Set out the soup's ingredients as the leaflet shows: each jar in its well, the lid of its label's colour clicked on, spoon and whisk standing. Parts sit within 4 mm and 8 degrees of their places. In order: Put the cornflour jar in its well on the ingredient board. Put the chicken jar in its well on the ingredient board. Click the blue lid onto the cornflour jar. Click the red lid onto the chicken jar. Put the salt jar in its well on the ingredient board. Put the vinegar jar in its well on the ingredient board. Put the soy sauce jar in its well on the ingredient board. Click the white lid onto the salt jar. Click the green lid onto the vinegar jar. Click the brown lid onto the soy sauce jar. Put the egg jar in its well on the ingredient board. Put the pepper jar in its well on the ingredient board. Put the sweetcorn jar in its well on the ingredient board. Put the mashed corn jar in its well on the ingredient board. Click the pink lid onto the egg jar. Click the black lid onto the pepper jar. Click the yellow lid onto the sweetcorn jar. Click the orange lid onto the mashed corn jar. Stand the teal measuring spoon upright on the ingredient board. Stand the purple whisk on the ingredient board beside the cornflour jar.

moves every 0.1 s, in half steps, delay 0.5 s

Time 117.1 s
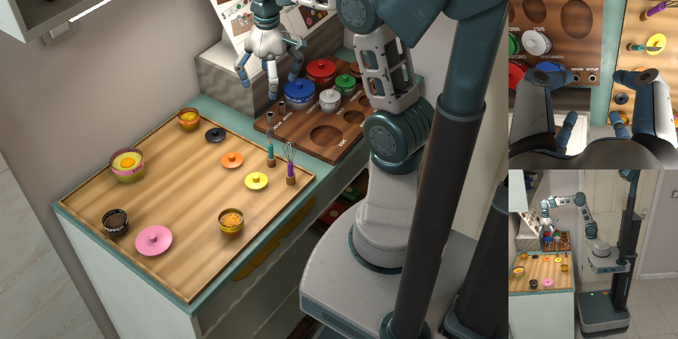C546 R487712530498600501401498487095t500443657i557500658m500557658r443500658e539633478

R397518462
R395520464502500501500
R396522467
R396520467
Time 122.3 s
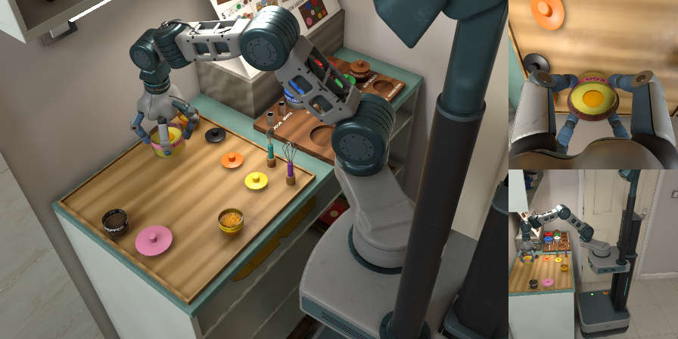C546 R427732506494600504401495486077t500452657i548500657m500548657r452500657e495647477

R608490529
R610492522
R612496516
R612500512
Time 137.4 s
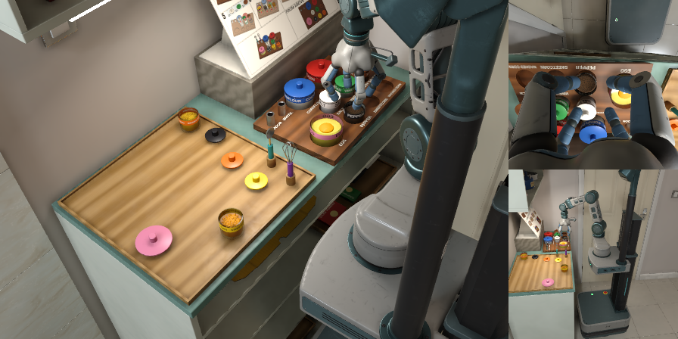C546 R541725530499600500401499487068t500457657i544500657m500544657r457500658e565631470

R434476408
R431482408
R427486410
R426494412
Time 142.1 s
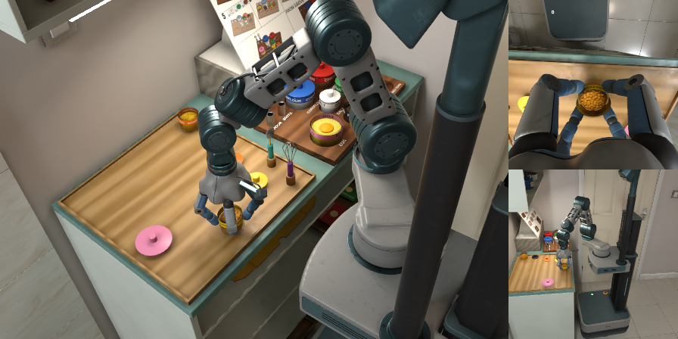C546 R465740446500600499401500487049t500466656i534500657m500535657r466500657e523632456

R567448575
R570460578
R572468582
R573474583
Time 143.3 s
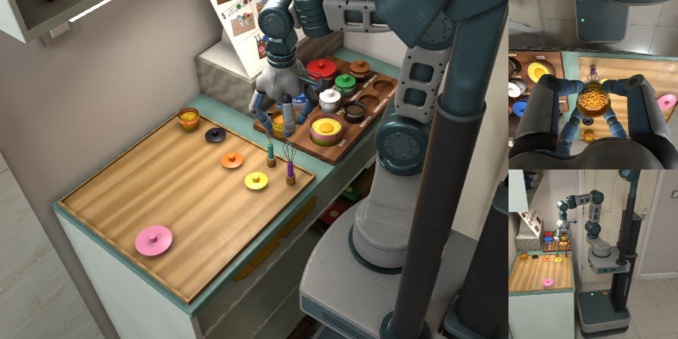C546 R500705485499600499401499487048t500467656i534500657m500534657r466500657e565628456

R572522584
R575524584
R572526584
R571530583
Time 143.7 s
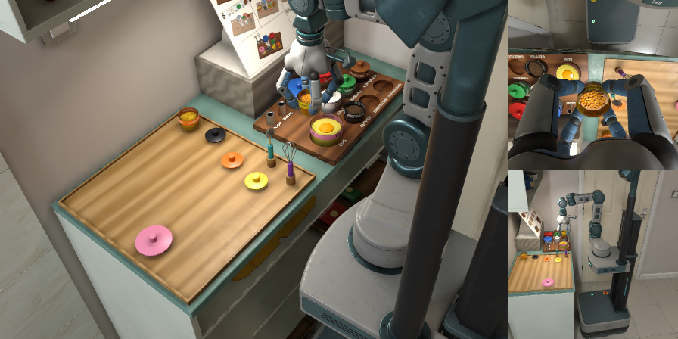C546 R515706503499600499401499487048t500467656i534500657m500534657r466500657e567628455

R573536580
R570542580
R565552577m499459475r541500476
R560562571m499459475
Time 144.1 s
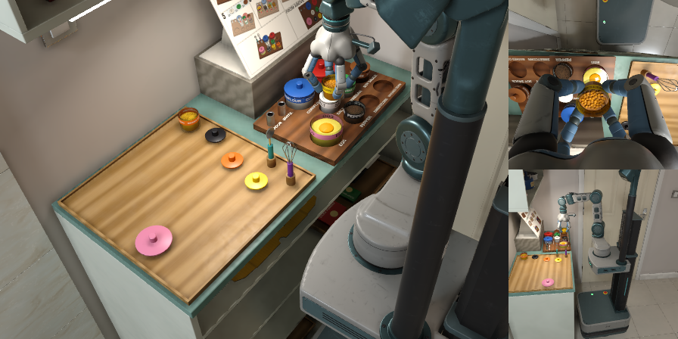C546 R529709518500600498401499486048t500467656i534500657m500534657r466500657e567629461

R552572557m499459475
R540578544m499459476
R523570526m499459476e507528537
R511554513m499459476
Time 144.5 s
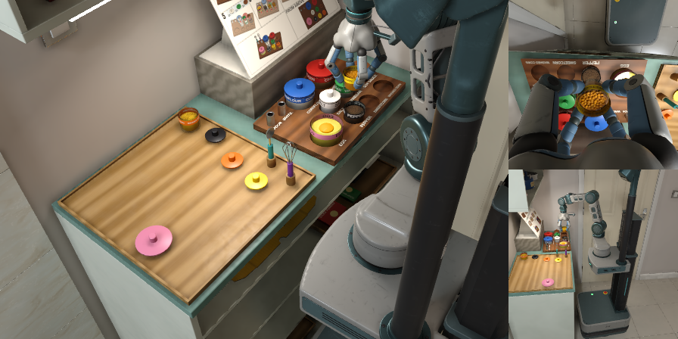C546 R545717537500600498401499487048t500467656i534500657m500534657r466500657e566632472

R504528505t500524490m499459476
R500510500m498459476
Rm498459476
Rm498459476
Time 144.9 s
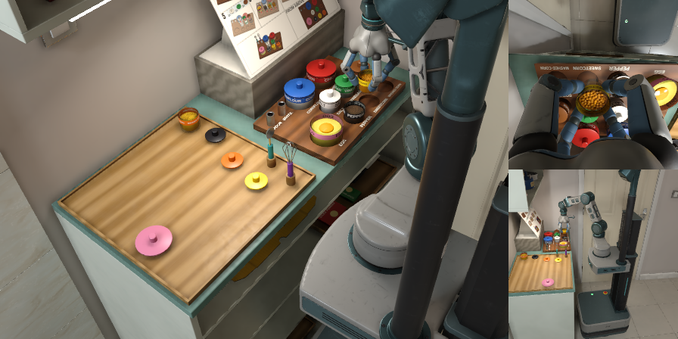C546 R556731549500600498401499487048t500467656i534500657m500534657r466500657e567637485

Rm498459476
R499502502m498459476
R500510500m498459476
R500516500m498459476
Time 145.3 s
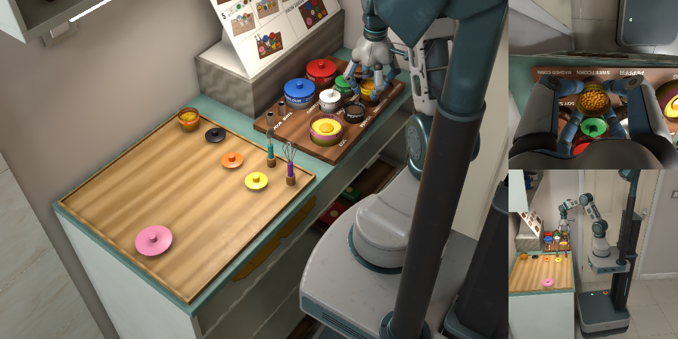C546 R557739551500600499401500487048t500466656i534500657m500534657r466500657e568640488

R500518500m498459476
R500518500m498459475
R500522500m498459475
R501518498m498459475
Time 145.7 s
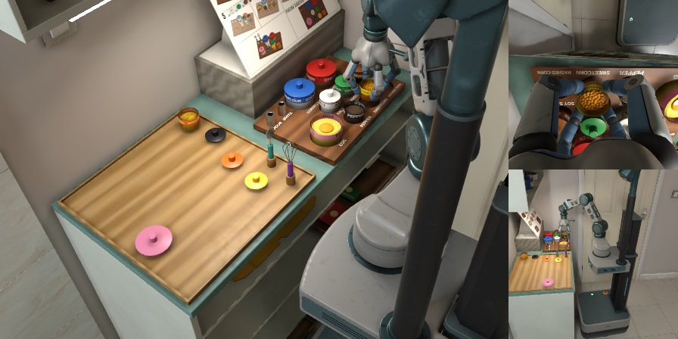C546 R557739551500600499401500487048t500466656i534500657m500534657r466500657e568640488

R500508500m498459475
Rm498459476
Rm498459476
Rm498459476
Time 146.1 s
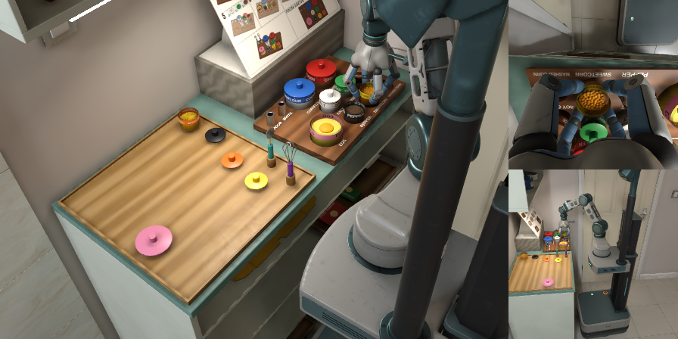C546 R557743551500600499401500487048t500466656i534500657m500534657r466500657e568642490

R500502500t500518493i470500486m498468484r532500484
Rt500506498i489500496m499488496r512500496
R500500500t500499500i501500500m500501500r499500500
Rt500497500i503500500m500503500r497500500
R500494500t500495500i505500500m500504500r495500500
R498472499t500492500i507500500m500508500r492500500
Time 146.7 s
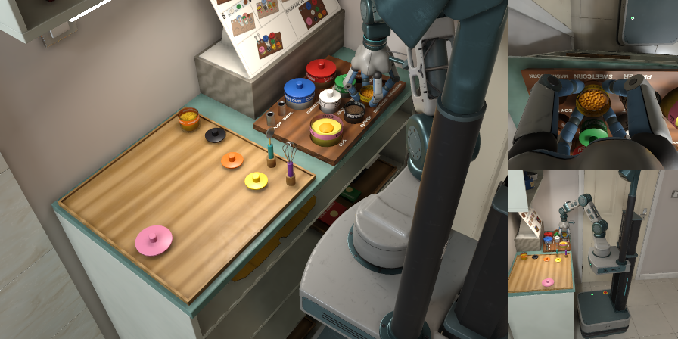C546 R557745551500600499401500487048t500466656i534500657m500534657r466500657e568642491

R494446498t500493501i506500500
R474432488t500497501m500504500r496500500
R449430478
R422446468
R403462460
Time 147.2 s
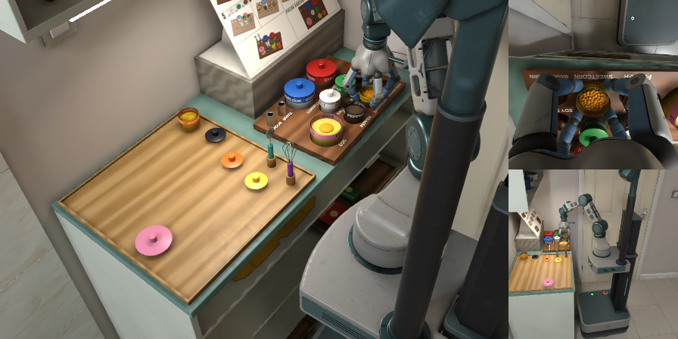C546 R557744551500600499401500487056t500462656i537500657m500537657r463500657e568642490

R396474457
R394476455
R394476455
R396476457e468498487
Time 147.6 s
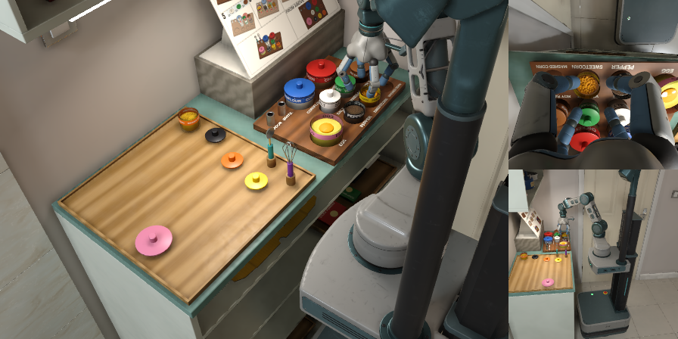C546 R552732549500600500401500487068t500457657i543500657m500543657r456500657e566637484

R396478457
R396478457
R390480460
R390484465
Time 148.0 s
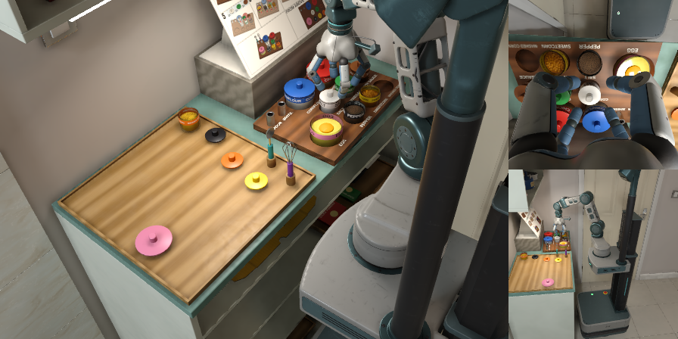C546 R531725540500600500401500487067t500457657i543500657m500543657r456500657e558634478

R388490474
R387496482
R384504493
R386510501
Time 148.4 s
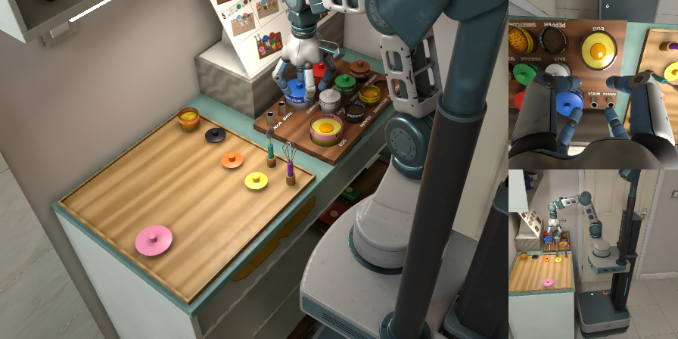C546 R509720530500600500401500487067t500457657i543500657m500543657r456500657e550633476

R387518512
R388524522
R391530532
R396534538e409560538
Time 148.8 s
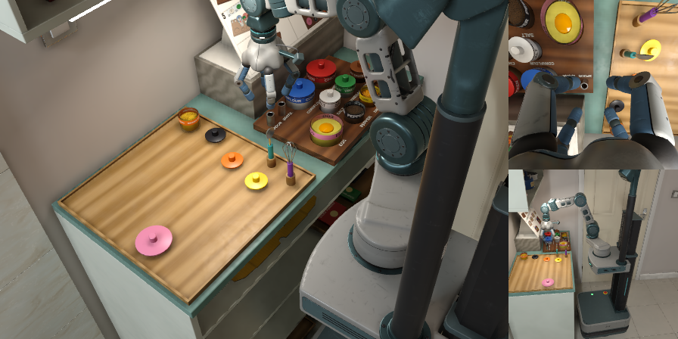C546 R489718525500600500401500487067t500457657i543500657m500543657r456500657e537634478

R400536543e409568538
R405538542e409570533
R423536535
R448532524
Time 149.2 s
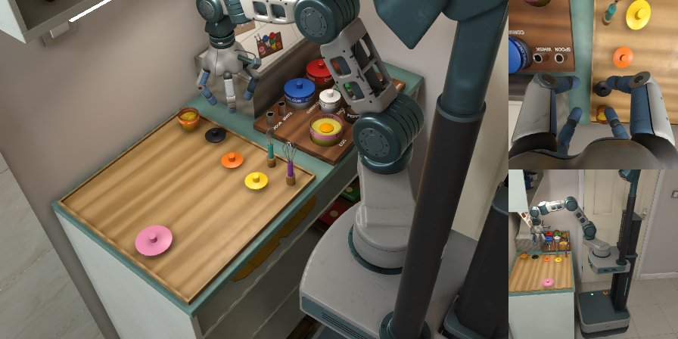C546 R462721527501600499401500487067t500457657i543500657m500543657r456500657e517641485

R475518514
R493506507
hold
hold
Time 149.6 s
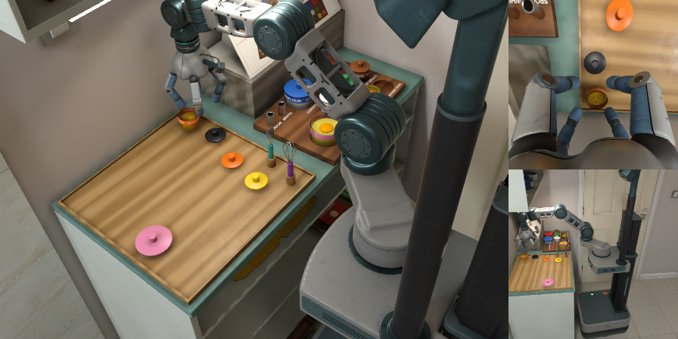C546 R443727534501600498401500487067t500457657i543500657m500543657r456500657e497655493

hold
R500518500
R502536501
R502546501
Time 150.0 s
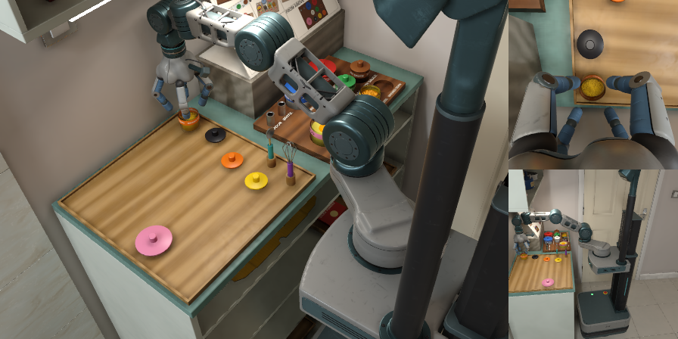C546 R433733538500600499401500487067t500457657i543500657m500543657r456500657e490661495

R502544501
R500536500
R501526498
R500512500
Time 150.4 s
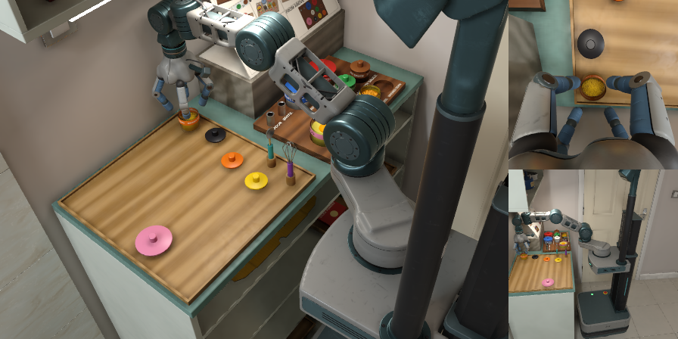C546 R433734538500600499401500487067t500457657i543500657m500543657r456500657e490661495

hold
R500500500
hold
hold
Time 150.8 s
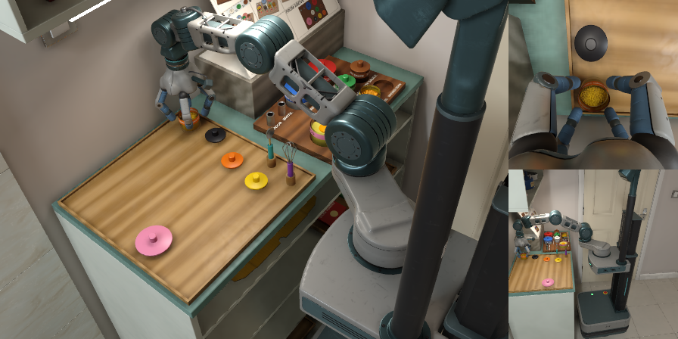C546 R433743538500600499401500487067t500457657i543500657m500543657r456500657e489664495

Rt500511500i489500500m500489500r511500500
hold
Rt500503499i496500499m500496499r504500499
Rt500511496i483500494m500482494r517500494
Rt500521490i468500485m500467484r532500485
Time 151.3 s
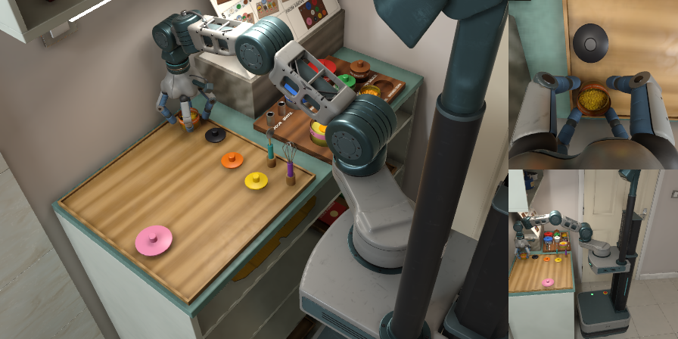C546 R433744538500600499401500487067t500457657i543500657m500543657r456500657e489664496

Rt500527487i460500479m500459478r540500479
R503488500
R507468497i461500479r538500479
R525456489
R552454479
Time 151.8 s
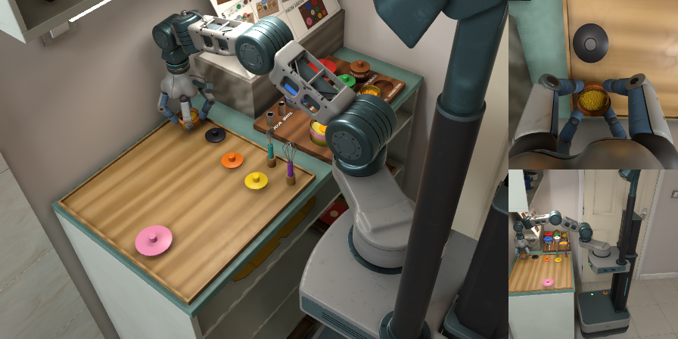C546 R433745538500600499401500487050t500466657i535500656m500535657r465500656e489664496

R575460471e574444480
R592468465e589444476
R598476460
R601476459
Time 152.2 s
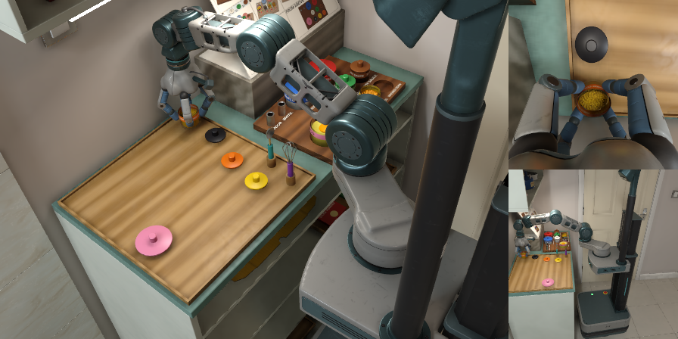C546 R434740538500600500401500487048t500467656i534500656m500534657r466500656e490663495

R601478459
R603478461
R605478467
R606480476
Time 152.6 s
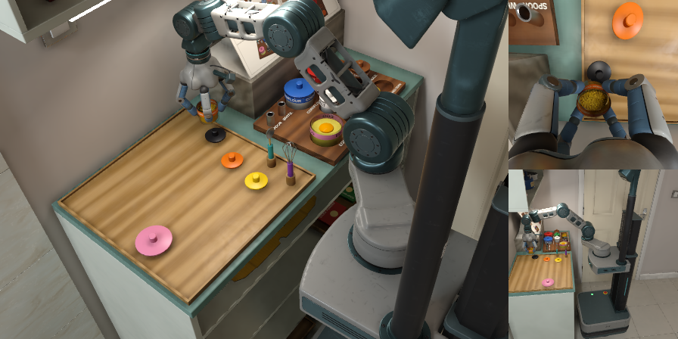C546 R451733531500600500401500487048t500467656i534500656m500534657r466500656e505651491

R609482485
R610484495
R609486510
R608488521
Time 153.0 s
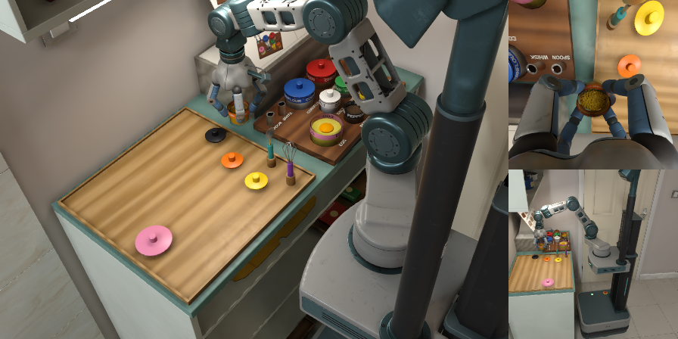C546 R469729524499600500401499487048t500467656i534500656m500534657r466500656e524640483

R604492533
R600494543
R596496552
R594496558e535510516
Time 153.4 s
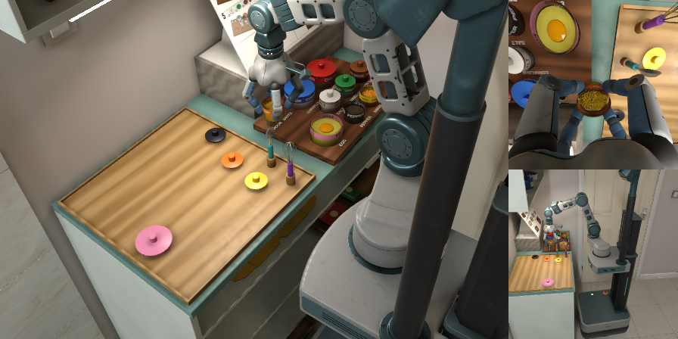C546 R495725521499600500401499487048t500467656i534500656m500534657r466500656e542633476

R590498563e532514523
R589500564t500524489i461500478m500460477
R588500566
R589500564
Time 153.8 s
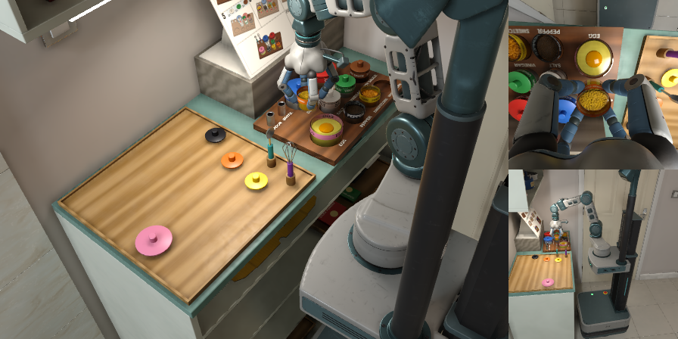C546 R516724529499600499401499487048t500467656i534500656m500534657r466500656e554632474

R590500563
R589500564
R586506565
R583516563
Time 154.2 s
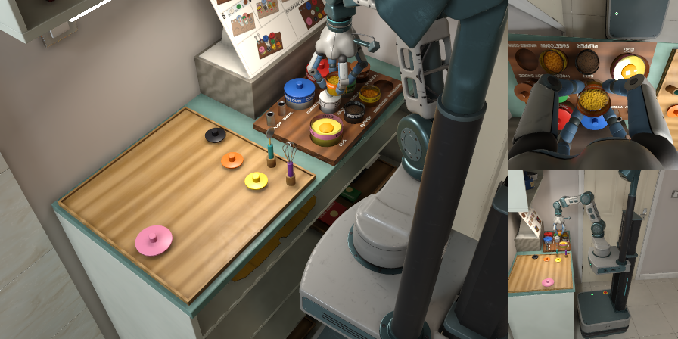C546 R533723540500600499401499487048t500467656i534500656m500534657r466500656e560634478

R573534553
R557554541
R536560526
R515554513e510526517
